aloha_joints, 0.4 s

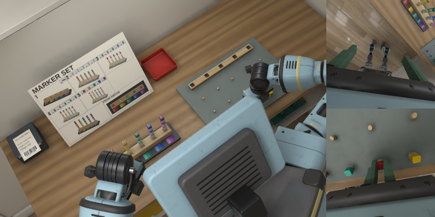R joints 106 112 -99 124 82 -71 42, 259 -538 24, 0 0 -100, -50 -87 0, 14. L joints 153 17 -81 85 -57 110 -103, 423 54 423, 0 0 -100, 0 -100 0, 110. Torso joints 390. Base. Camera 92 228 1481, 30 -36 -88, -89 -43 -13
[2.666, 0.305, -1.410, 1.491, -0.992, 1.920, -1.804, 1.00, 1.857, 1.960, -1.731, 2.161, 1.435, -1.233, 0.737, 0.13, 0.390, 0.000, 0.000, 0.000]

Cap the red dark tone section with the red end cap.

[2.663, 0.305, -1.411, 1.491, -0.993, 1.918, -1.805, 1.00, 1.921, 1.975, -1.593, 2.209, 1.522, -1.414, 0.757, 0.00, 0.391, 0.000, 0.000, 0.000]
